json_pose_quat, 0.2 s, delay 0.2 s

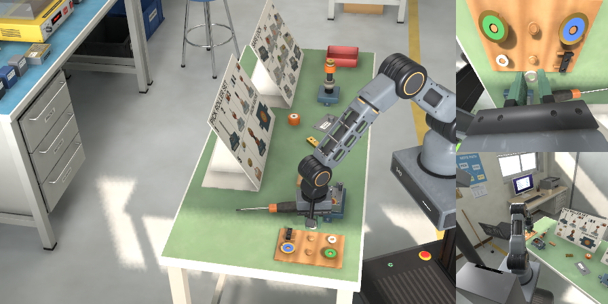R 538 100 890, 0 0 -100, 96 -29 0, 22. Base. Camera 1055 1266 2142, -19 -77 -61, -96 28 -5
{"arm": {"position": [0.538, 0.100, 0.890], "rotation": [0.000, 0.803, 0.596, 0.000], "gripper": 0.022}, "base": [0.000, 0.000, 0.000]}

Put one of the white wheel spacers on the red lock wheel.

{"arm": {"position": [0.477, 0.037, 0.902], "rotation": [-0.001, 0.839, 0.544, -0.003], "gripper": 0.013}}
